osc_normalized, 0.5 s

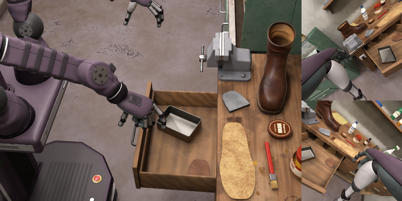R 562 -227 372, 0 0 -100, 100 0 0, 82, tips 15 -25 137, 15 109 141, 6 35 80, -9 31 72, -23 31 64. L 491 290 374, 0 0 -100, -100 0 0, 114, tips 15 24 137, 21 -109 141, 4 -109 140, -13 -110 136, -28 -111 118. Camera 752 -1003 1322, -13 67 -73, 99 12 -7

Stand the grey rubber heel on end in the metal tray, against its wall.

[0.322, 0.323, -0.089, -0.284, -0.120, 0.193, -0.22, 0.000, 0.036, 0.010, -0.003, -0.039, 0.000, 0.006, 0.000, 0.001, 0.000, 0.000, -0.006, 0.000, 0.006, 0.001, 0.000, 0.000, 0.000, 0.000, 0.000, 0.000, -1.00, 0.000, 0.000, 0.000, 0.000, 0.000, 0.000, 0.000, 0.000, 0.000, 0.000, 0.000, 0.000, 0.000, 0.000, 0.000]
